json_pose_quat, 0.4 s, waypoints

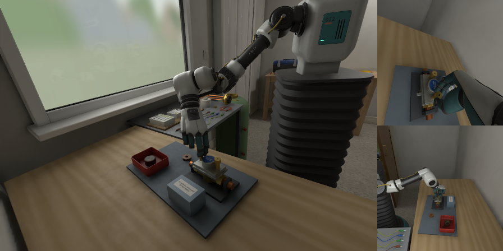R 504 -449 115, -1 0 -100, 91 42 -1, 9, tips 15 35 124, 24 59 125, 6 59 125, -10 40 60, -21 39 55. Base. Camera 962 -326 412, -87 -30 -40, -29 95 -8
{"arm": {"position": [0.504, -0.449, 0.115], "rotation": [0.003, -0.536, -0.844, 0.003], "gripper": 0.009, "thumb": [0.015, 0.035, 0.124], "index": [0.024, 0.059, 0.125], "middle": [0.006, 0.059, 0.125], "ring": [-0.010, 0.040, 0.060], "little": [-0.021, 0.039, 0.055]}, "base": [0.000, 0.000, 0.000]}

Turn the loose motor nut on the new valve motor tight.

{"arm": {"position": [0.505, -0.448, 0.115], "rotation": [0.001, -0.825, -0.564, 0.002], "gripper": 0.000, "thumb": [0.017, 0.052, 0.118], "index": [0.022, 0.050, 0.122], "middle": [0.006, 0.049, 0.121], "ring": [-0.009, 0.041, 0.057], "little": [-0.021, 0.040, 0.052]}}
